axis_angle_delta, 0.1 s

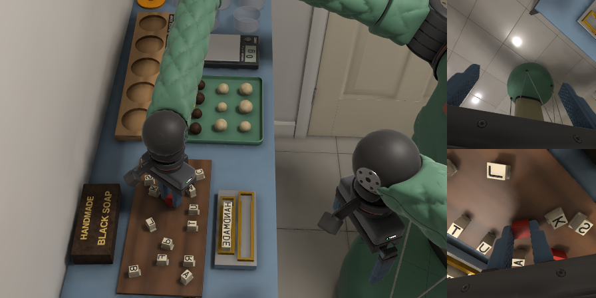R 809 -112 31, 0 0 -100, 50 -86 0, 23. L 595 242 250, 0 0 -100, 0 -100 0, 110. Camera 974 611 1038, -24 -61 -76, -93 36 1

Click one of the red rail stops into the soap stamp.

right position: 0.0 0.0 1.2; rotation: 0.84 -0.54 -0.10 0.1; gripper: 0.0
left position: 0.0 0.0 0.0; rotation: 0.73 -0.69 -0.01 0.1
